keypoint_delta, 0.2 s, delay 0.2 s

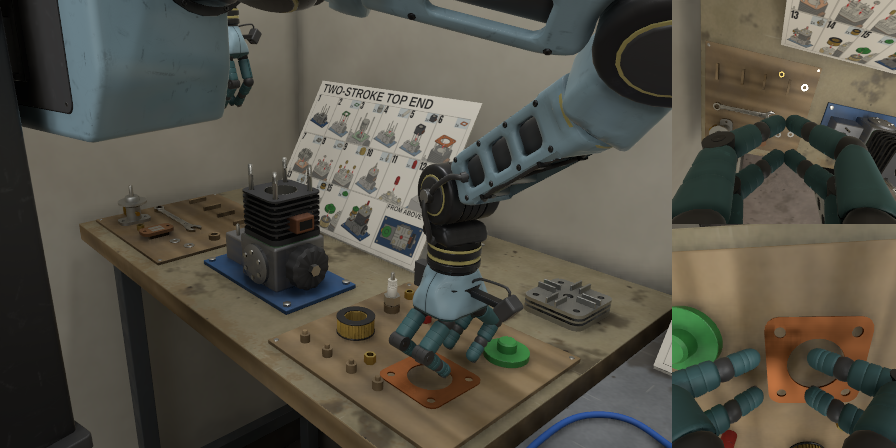R 132 409 621, 0 100 0, -78 0 -62, 34, tips 19 -25 110, 19 25 110, -19 25 110, -19 -25 110. L -203 167 1134, 0 100 0, 79 0 -61, 0, tips 19 9 129, 19 -6 128, -19 -7 128, -19 7 128. Base. Camera 412, 0 34 94, 100 0 0

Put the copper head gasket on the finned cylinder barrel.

R500511499497500497504500503t500500500i500500500m500500500r500500500 L500500500500500500500500500t500494497i500509496m500510495r500490495 B500500500
